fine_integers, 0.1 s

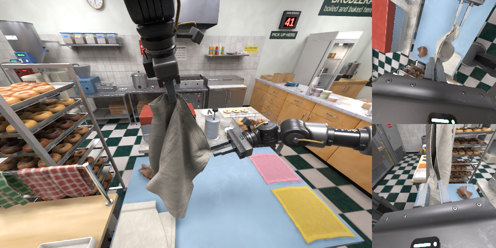R 467 -200 1323, 5 96 -29, 98 0 18, 21. L 485 -50 1541, 31 -16 -94, -95 -4 -31, 3. Base. Head -12 32. Camera 139 -20 1661, 83 -17 -52, -20 -98 0
46676,-20042,132262,-13566,-15554,-12086,2149,48499,-4977,154067,-21340,20939,-5172,325,0,0,0,-2008,5507

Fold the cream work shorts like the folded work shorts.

46599,-20056,132142,-13589,-15477,-12024,5949,48424,-4983,154450,-21619,20782,-5314,0,2,0,-1,-1997,5512
